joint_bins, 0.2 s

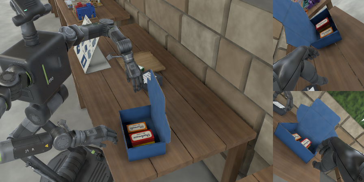R joints 72 79 -91 126 60 -14 16, 419 -199 151, 30 30 -91, 64 64 42, 31, tips 15 24 124, 21 70 125, 4 69 126, -12 70 121, -27 72 110. L joints 53 73 -58 127 73 -60 8, 377 237 130, -5 6 -100, -72 69 8, 79, tips 15 0 125, 21 -94 126, 4 -94 126, -13 -94 122, -28 -96 107. Torso joints 294. Base. Camera 810 -832 973, -28 74 -61, 95 31 -6

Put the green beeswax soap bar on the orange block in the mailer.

128 128 128 128 128 128 128 82 128 128 128 128 128 128 128 128 128 128 128 128 128 128 128 112 172 130 127 151 165 103 210 128 128 128 128 128 128 128 128 128 128 128 128 128 128 128 128 128 128 128
